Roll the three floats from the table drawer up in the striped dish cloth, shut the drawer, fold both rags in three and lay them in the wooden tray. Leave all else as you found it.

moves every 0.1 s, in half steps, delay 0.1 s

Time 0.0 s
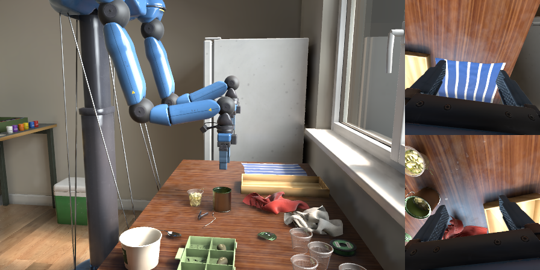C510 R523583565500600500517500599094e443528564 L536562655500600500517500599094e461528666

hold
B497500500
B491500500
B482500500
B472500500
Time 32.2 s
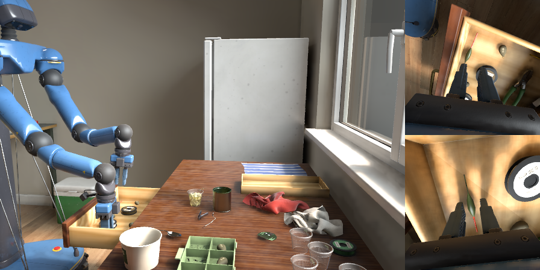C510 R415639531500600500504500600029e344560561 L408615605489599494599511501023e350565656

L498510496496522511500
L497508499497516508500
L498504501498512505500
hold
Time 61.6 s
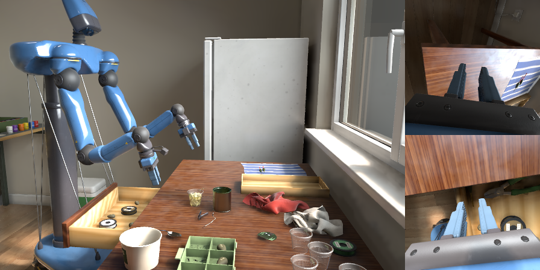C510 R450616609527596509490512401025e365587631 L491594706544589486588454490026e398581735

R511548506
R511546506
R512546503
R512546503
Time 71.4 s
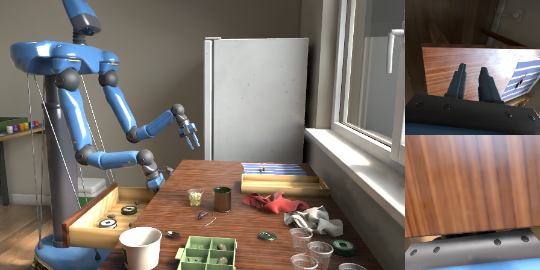C510 R459639610538592504489509401015e361588634 L491594706544589486588454490026e398581735

R493494499
R484488498
R476478500
R467470499
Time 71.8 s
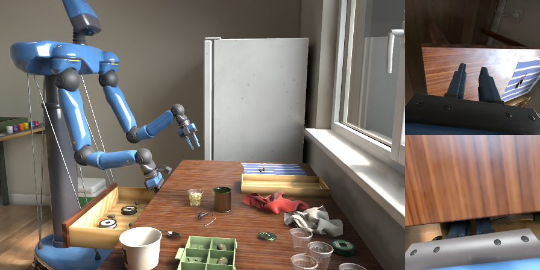C510 R456636610538592504489509401015e358589635 L491595706544589486588454490026e398581735

R456468500
R446466502
R443468504
R444468503
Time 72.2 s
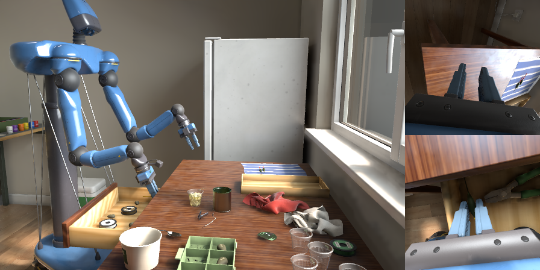C510 R446630610539592504489509401015e352590637 L491595706544589486588454490026e398581735

R461466502
R478462501
R494456501500502500500
R500450500497506499500
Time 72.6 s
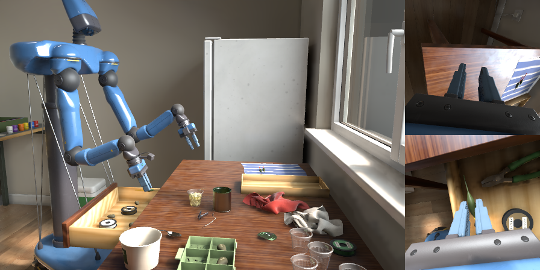C510 R439622610539592504489509401015e346590639 L491594706544589486588454490026e398581735

R501444502497508499500
R501442502497508499500
R502454499497508499500
R500478500
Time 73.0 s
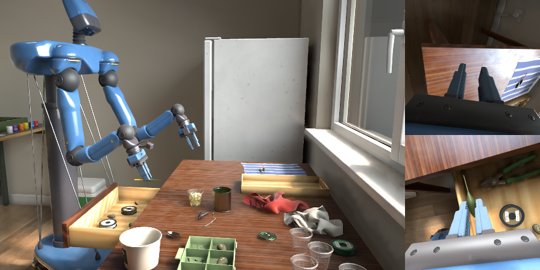C510 R439609610540592499482506402015e349590638 L491594706544589486588454490026e398581735

R500494500
hold
hold
hold
R503496501500496500500
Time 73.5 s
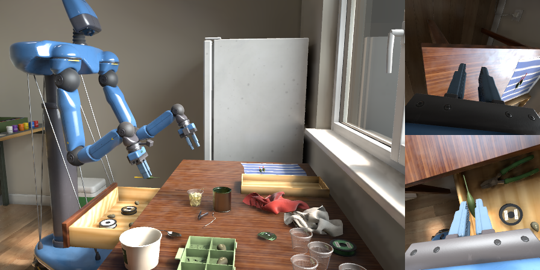C510 R439608610540592499482506402015e349590638 L491594706544589486588454490026e398581735

R507492501497490499500
R511488504497486499500
R514484507497482499500
R519478509496478500500
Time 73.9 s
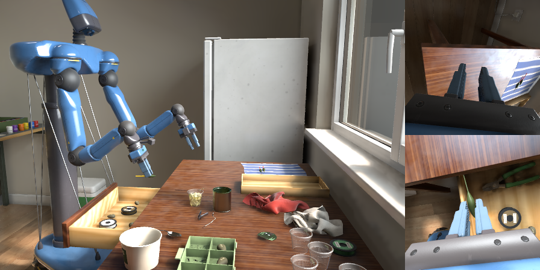C510 R441605611540592501492505400015e352590637 L491594706544589486588454490026e398581735

R523474512493474499500
R526474515493468499500
R529472516493466499500
R530474519492466497500
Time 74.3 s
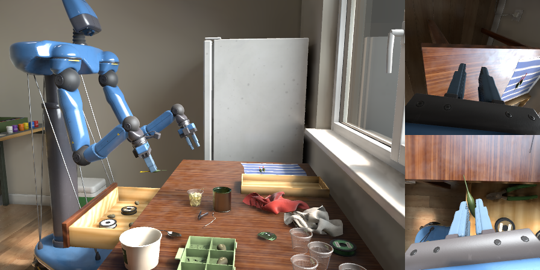C510 R447600614540591505515499401015e360588634 L491594706544589486588454490026e398581735

R530476519494466496500
R529480520494466496500
R529484522494466496500
R528490525494466496500
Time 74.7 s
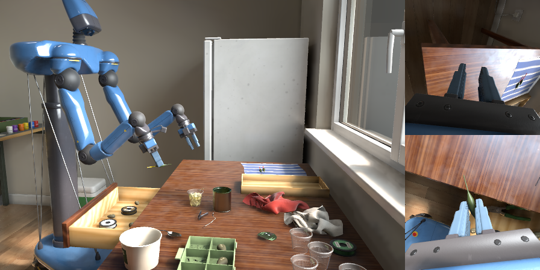C510 R453596618541591511537494407015e365587633 L491594706544589486588454490026e398581735

R528496525494468496500
R528498525494468496500
R529498526494466496500
R531498530495466493500
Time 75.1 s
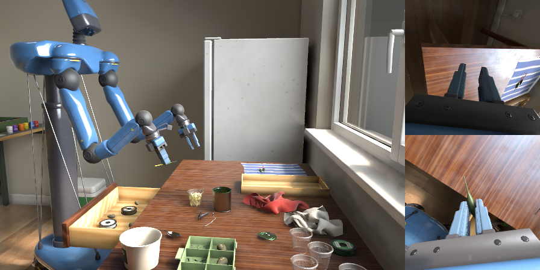C510 R460595624540590516559488420015e371585632 L491594706544589486588454490026e398581735

R530498533495468493500
R528500534496468495500
R528498534498466495500
R529498535497464493500
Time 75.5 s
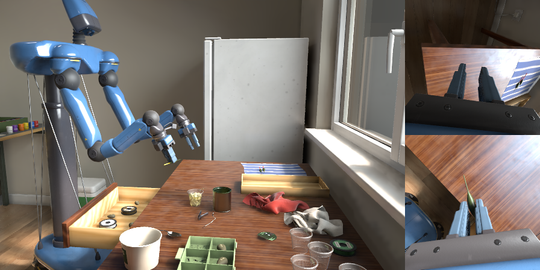C510 R466595631538589523577483439015e376583633 L491594706544589486588454490026e398581735

R530498537499464492500
R529500540499464492500
R529498540499466492500
R526498539499468492500
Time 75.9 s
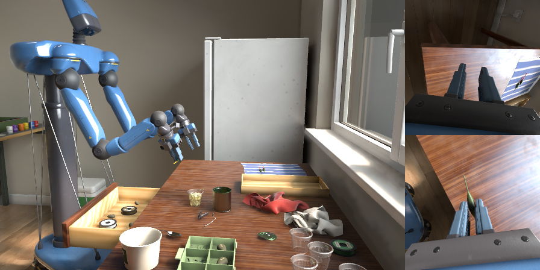C510 R474595641535588533591477466015e383580633 L491594706544589486588454490026e398581735

R522498536499470494500
R517500529499476494500
R515498524500480496500
R511498519500484496500
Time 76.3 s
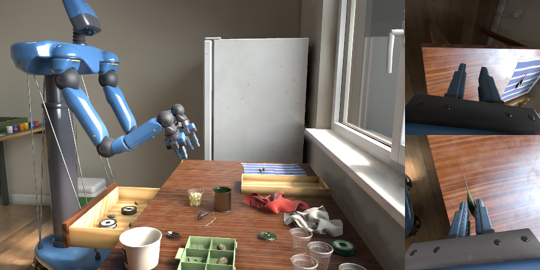C510 R478595647532586539595473482015e387578634 L491595706544589486588454490026e398581735

R507498512501490497500
R503500507
R501500502500498500500
hold
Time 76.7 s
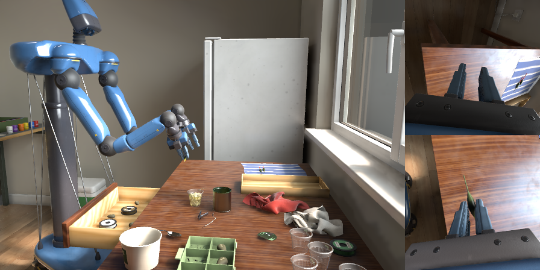C510 R479594649531586541595471489015e389577635 L491595706544589486588454490026e398581735

hold
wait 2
B501500500
B504500500
B508500500
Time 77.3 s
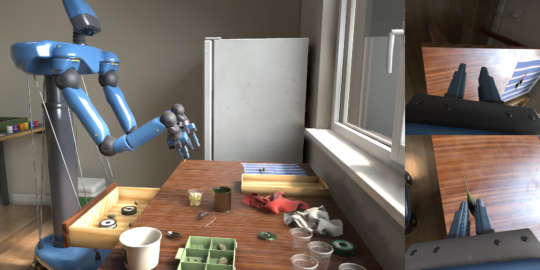C510 R480594649531586541595471489015e390577634 L491594706544589486588454490026e399581735

B513500500
B517500500
B521500500
B524500500
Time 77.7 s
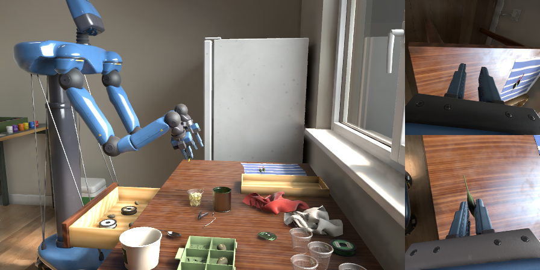C510 R486594648531586541595471489015e394577634 L497594705544589486588454490026e403581734

B527500500
B529500500
B531500500
B533500500
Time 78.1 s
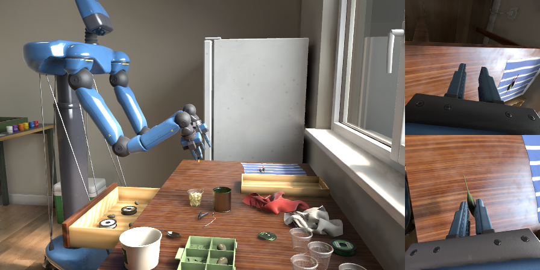C510 R500594646531586541595471489015e410577631 L511594703544589486588454490026e418581732

B535500500
B535500500
B535500500
B535500500
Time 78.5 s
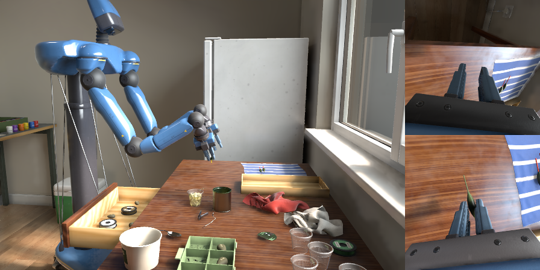C510 R515595643531586541595471489015e425577629 L527595700544589486588454490026e434581729

B534500500
B533500500
B531500500
B528500500
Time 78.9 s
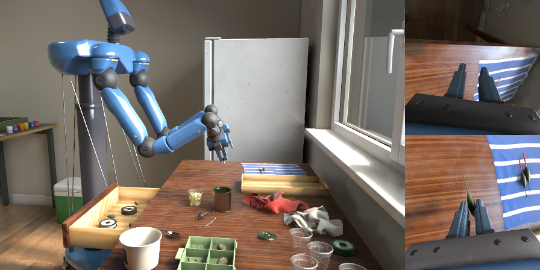C510 R528595641531586541595471489015e436577627 L540595698544589486588454490026e445581727

B525500500
B522500500
B518500500
B514500500
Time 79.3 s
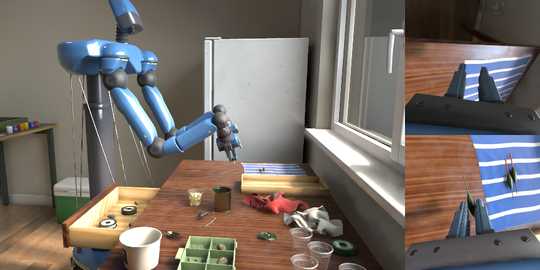C510 R540595639530586541595471489015e450577624 L551595696544589486588454490026e458581725

B511500500
B507500500
hold
hold
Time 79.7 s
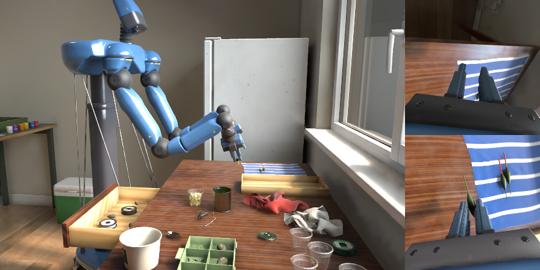C510 R543595639530586541595471489015e453577624 L555595696544589486588455490026e462581725

hold
hold
hold
R503500501
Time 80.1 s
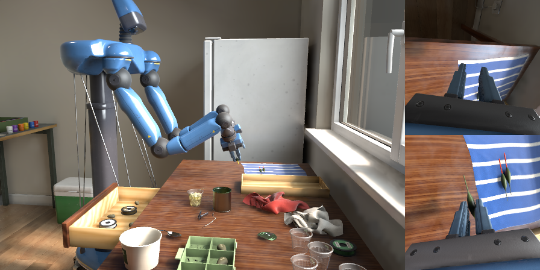C510 R543594639531586541595471489015e453577624 L554594696544589486588454490026e461581725

R511500506
R522500514
R536502521
R547504527
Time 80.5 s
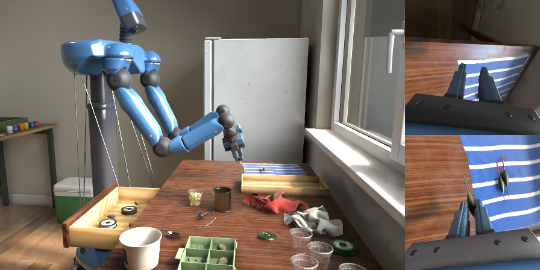C510 R546595641531586541595471489015e455576624 L554594696544589486588454490026e462581725

R551510532
R549514531499502498500
R545516528
R542516525
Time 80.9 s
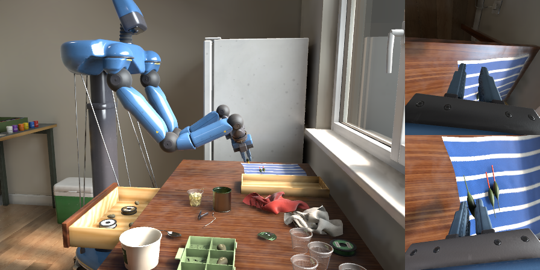C510 R558597648531586541595471489015e462571627 L554595696544589486588454490026e462581725

R537520525
R535524524
R531532521
R525536517
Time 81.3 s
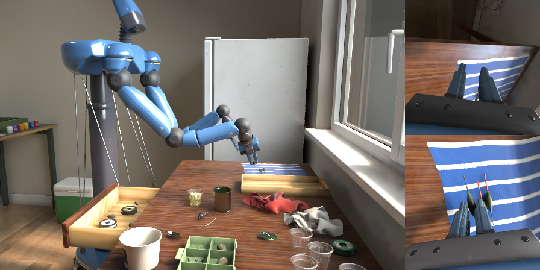C510 R567604654531586541595471489015e469565630 L554595696544589486588454490026e462581725

R516532512
R510522507500500500510
R503512503
hold
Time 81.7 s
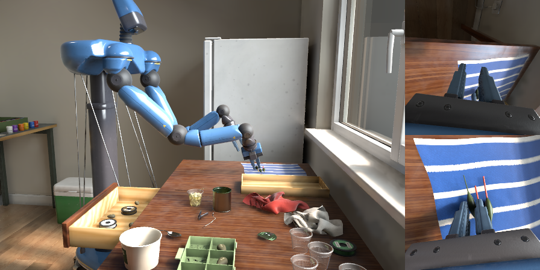C510 R569609655531586541595471489015e471563631 L554595696544589486588454490026e462581725

hold
hold
hold
hold
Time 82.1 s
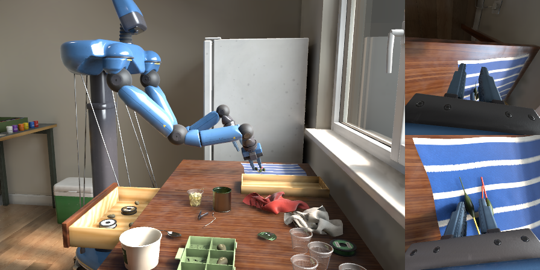C510 R569609655531586541595471489025e471563631 L554595696544589486588454490026e462581725

hold
hold
hold
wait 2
R500494500 L500494500
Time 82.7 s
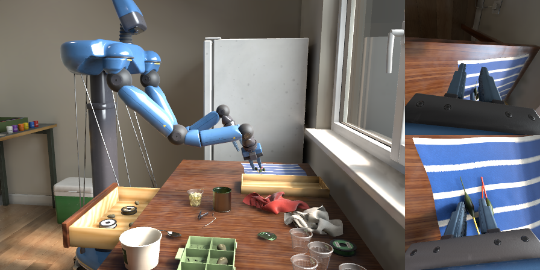C510 R569609655531586541595471489025e471563631 L554595696544589486588454490026e462581725

R500480500e498484501 L500482500e500482500
R500464500e498466501 L500466500e500466500
R498452501e498460501 L498452501e502458499
R498452501e498462501 L498452501e504460498
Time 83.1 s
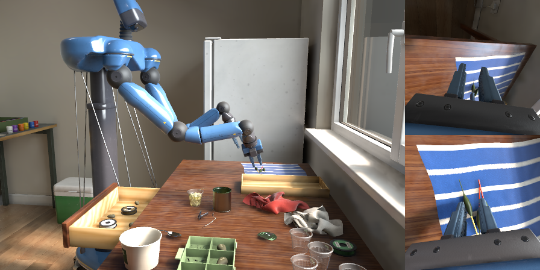C510 R569602655531586541595471489025e471557631 L554588696544589486588454490026e462575725

R500458500e500462500 L500458500e502460499
R500462500e500462500 L500460500e500460500
R500468500e498462501 L500468500e496462502
R500482500e498470501 L500482500e495472502
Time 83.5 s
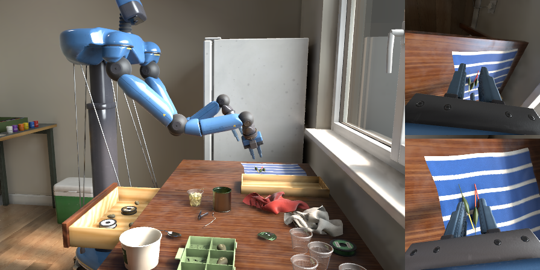C510 R569593655531586541595471489025e471548631 L554579696544589486588454490026e462566725

hold
hold
R500500500
hold
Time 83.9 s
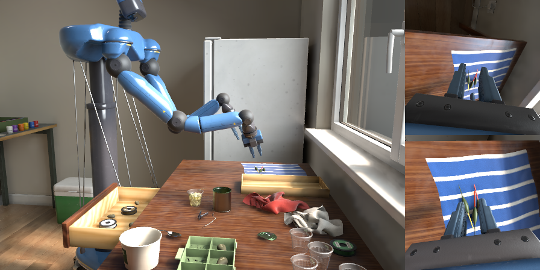C510 R569593656531586541595471489025e471546631 L554578696544589486588454490026e462565725

hold
R497498499497498499500
R496498495495494498500
R493498494492490497500
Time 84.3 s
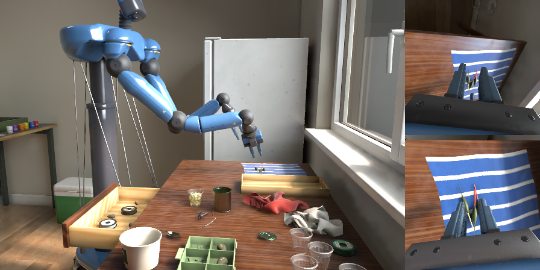C510 R569593655531586540595470490025e471547631 L554578696544589486588454490026e462565725

R491498491489486496500
R489498490487482495500
R487496486484480494500
R485496485482476495500
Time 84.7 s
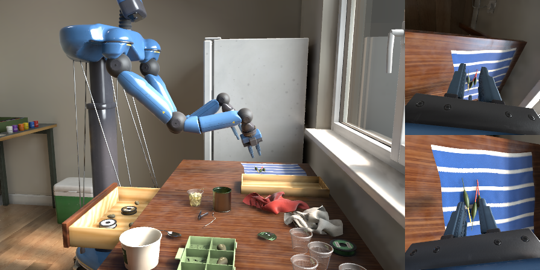C510 R567592653529589535594466507025e470548631 L554578696544589486588454490026e462565725

R484496483480472494500
R486496482479470492500
R484496483480468494500
R483498481480468494500
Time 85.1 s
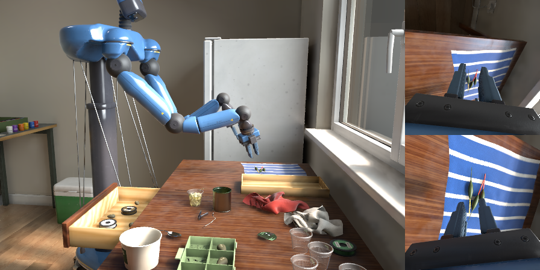C510 R564592649528592528589464530025e469549631 L554578696544589486588454490026e462565725

R486498482482470493500
R486496484482472495500
R488498483482472495500
R488500483483470497500
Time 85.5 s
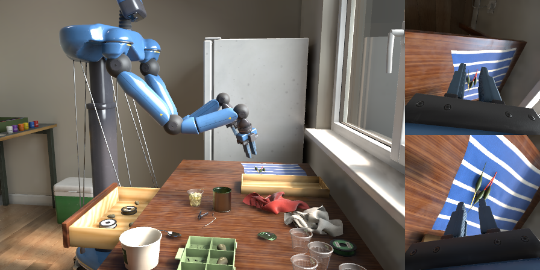C510 R561591645526594521577467554025e467551631 L554578696544589486588454490026e462565725

R488498483485470496500
R491498484488472497500
R491500484487472499500
R494498485487472499500
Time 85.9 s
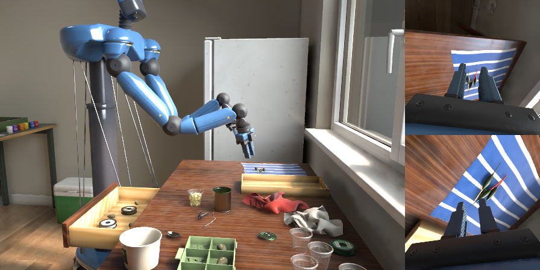C510 R558591641524596515559473576025e466552631 L554578696544589486588454490026e462565725

R494498485488472499500
R494500485489470500500
R494500487489468500500
R494500487489468500500
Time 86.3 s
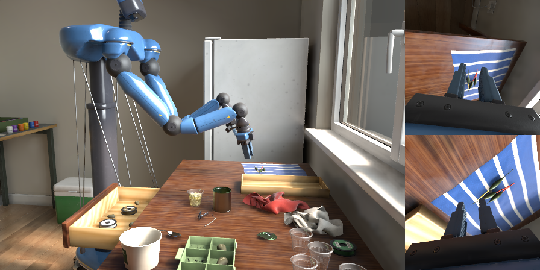C510 R557591638522597512543479588025e466552631 L554578696544589486588454490026e462565725

R494502485488468503500
R494502485486466504500 L499502498
R494502487487466501500 L501504497501500502500
R494504487488466503500 L501506497502498504500
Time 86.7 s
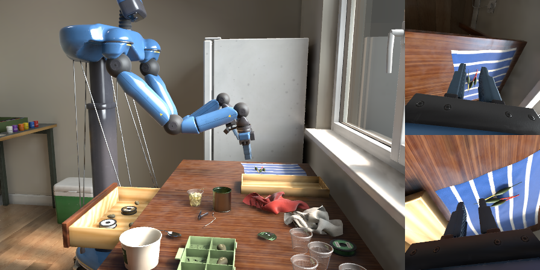C510 R556592635517598508518488598025e467551630 L554579696544589486588455490026e462565725

R494504485488464503500 L500508496501498506500
R496502486488464503500 L501514493501498506500
R497504488488464503500 L503516492501498508500
R495504489490464502500 L504518489502498510500
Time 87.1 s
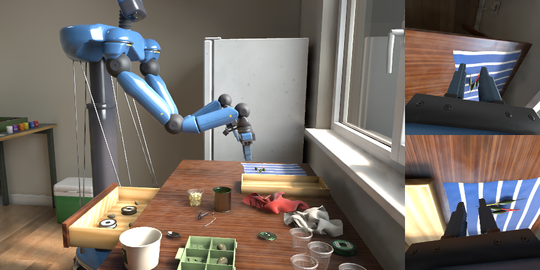C510 R555593632513599504491498600025e468550630 L555581695540591488591459490026e463564724

R495504489490466502500 L504520489502498510500
R497504488491466504500 L504522489504498509500
R496504491493466503500 L502520490504498509500
R496506491495466502500 L502522490502496510500
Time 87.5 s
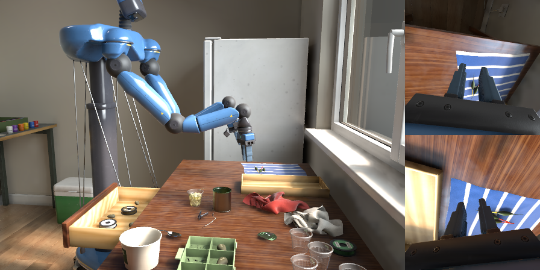C510 R554594630511599500464504593025e469549630 L556586692533594491594466491026e466562722

R496506491495468502500 L504522489502496510503
R498504490495468504500 L504520489503498512500
R499506492497468503500 L504520489503498512500
R499508494499470503500 L504522489502498510500
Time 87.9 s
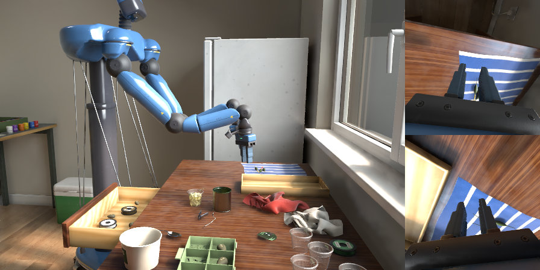C510 R553595628508600499442506581025e469549629 L557591690525597493596475493027e470560720

R498510495499468503503 L502522490502498510500
R499510494497468503500 L504520489502496510500
R501512493497466503500 L504520489502496510500
R501514493499466503500 L504520489502498510500
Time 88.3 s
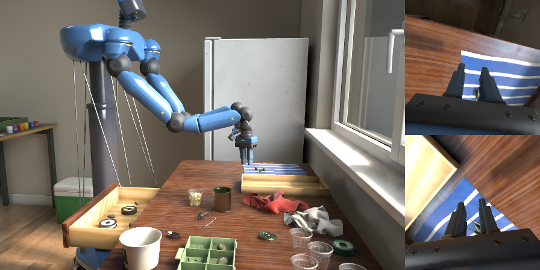C510 R553598626506600499423505564025e470548629 L558596687517598496598483495029e474557718

R501516493499466503500 L502522490502498510500
R501518493500464504500 L504520489502496510500
R502518495500464504500 L502520490502496510500
R502516495499466503500 L502518490502498510500
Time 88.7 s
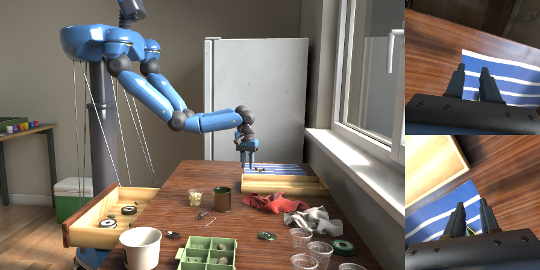C510 R553602625503600500409503541028e472546628 L559601685509600498599491497029e478553715

R503514497499470503500 L502518490502498510500
R503514497499474503500 L503514492501498508500
R501512497499478503500 L501512493501498506500
R499508498501484502500 L500510496
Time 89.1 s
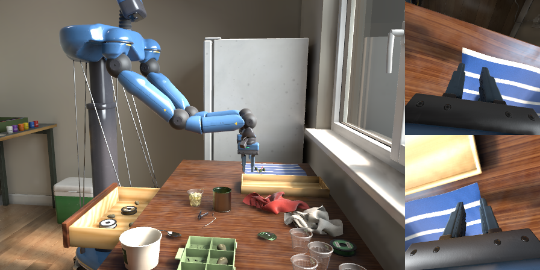C510 R554606624500600500402500517028e474544627 L559605683502600500600498498029e484547713

R502504499501490502500 L500506496502500504500
R500502500501494502500
hold
hold
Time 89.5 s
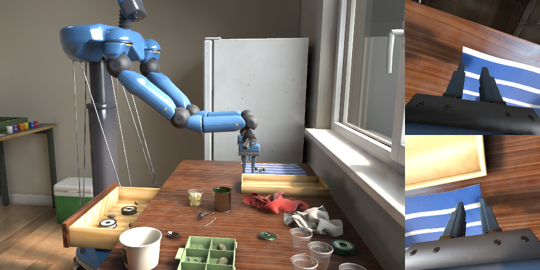C510 R554606624499600500401499512028e475542627 L559606682500600500600500498029e485546712

hold
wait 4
R500504500500500500503 L498504501
R502510499499500498504 L498508501500500500503
R502514499 L500514500
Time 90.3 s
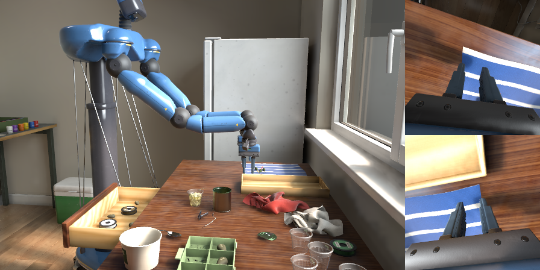C510 R554607624499600500401499512028e475542627 L559607683500600500600500498029e485546712

R502516499500500500505 L500516500500500500504
R503516501 L500518500
R503516501 L500518500
R502514499 L500514500
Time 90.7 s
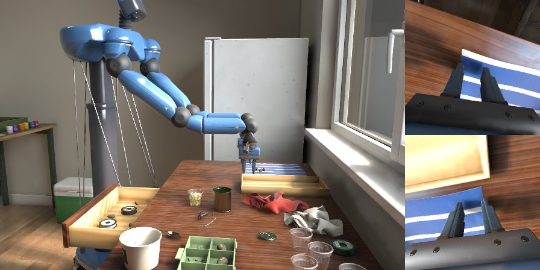C510 R555611624500600500401500512033e476541627 L559611683500600500600500498033e485546712

R502510499 L500510500
R502506499
hold
L500504500
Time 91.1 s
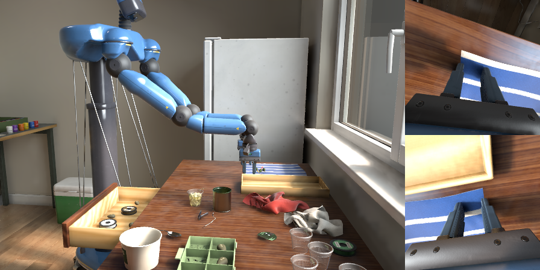C510 R555612624500600500401500512033e477540627 L559612683500600500600500498033e485545712

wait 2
R500504500500500500493 L500502500500500500494
R500502500
L500502500500500500494
R500502500500500500504
R500502500500500500510
